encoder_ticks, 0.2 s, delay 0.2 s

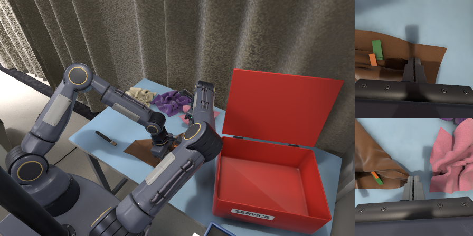R joints 7 59 32 56 -37 74 -67, 626 -116 88, 0 21 -98, 100 0 0, 1. L joints -13 61 31 91 -50 47 -14, 438 -108 16, 2 -21 -98, -99 -11 0, 2. Torso joints 517. Base. Camera -18 -448 868, 59 37 -72, 54 -84 0
2130,2723,2415,2690,1629,2891,1285,1,1899,2742,2403,3089,1474,2587,1893,2,517,0,0,2048

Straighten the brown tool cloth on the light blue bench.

2130,2723,2415,2690,1629,2891,1285,0,1904,2726,2413,3086,1488,2606,1880,0,517,0,0,2048
